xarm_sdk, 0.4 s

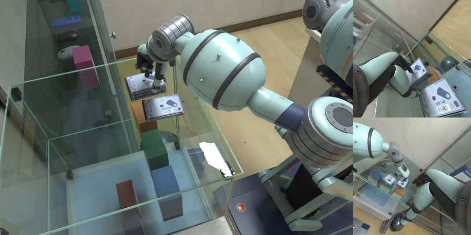R 376 -252 270, 0 0 -100, 100 0 0, 96, tips 15 -12 123, 21 106 124, 4 106 125, -13 107 122. L 595 -204 56, 27 1 -96, 0 100 0, 34, tips 15 -13 124, 15 -81 125, 6 -44 70, -10 -41 63. Camera 692 343 539, -19 -63 -75, -94 33 -4
right.set_servo_cartesian([376.1, -252.1, 269.9, -180.0, 0.0, 90.0])
right.set_gripper_position(850)
right.move_thumb(14.9, -12.0, 123.1)
right.move_index(21.1, 105.6, 124.2)
right.move_middle(3.9, 106.3, 125.3)
right.move_ring(-12.6, 106.7, 121.6)
left.set_servo_cartesian([594.5, -204.0, 56.4, 179.7, 15.7, -179.9])
left.set_gripper_position(304)
left.move_thumb(15.3, -13.2, 124.4)
left.move_index(15.2, -81.3, 125.0)
left.move_middle(6.2, -43.8, 70.2)
left.move_ring(-9.7, -40.7, 62.9)

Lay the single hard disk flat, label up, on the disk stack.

right.set_servo_cartesian([376.4, -251.0, 269.8, -180.0, 0.0, 90.0])
left.set_servo_cartesian([594.1, -199.9, 56.8, 179.8, 15.7, -179.9])
left.set_gripper_position(354)
left.move_thumb(15.4, -7.4, 124.2)
left.move_index(15.2, -85.7, 124.9)
left.move_middle(6.2, -43.7, 74.6)
left.move_ring(-9.9, -39.8, 66.2)
